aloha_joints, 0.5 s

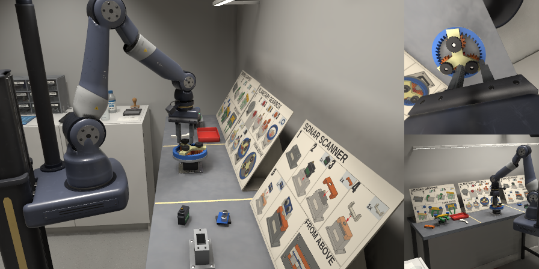R joints -10 22 106 0 53 136, 410 64 105, -1 0 -100, -81 58 0, 37. Torso joints 513. Base. Camera 71 -1026 529, 33 88 -33, 94 -35 -1
[-0.181, 0.383, 1.842, 0.000, 0.923, 2.370, 0.33, 0.513, 0.000, 0.000, 0.000]

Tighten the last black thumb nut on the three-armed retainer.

[-0.182, 0.384, 1.840, -0.002, 0.929, 1.295, 0.33, 0.513, 0.000, 0.000, 0.000]
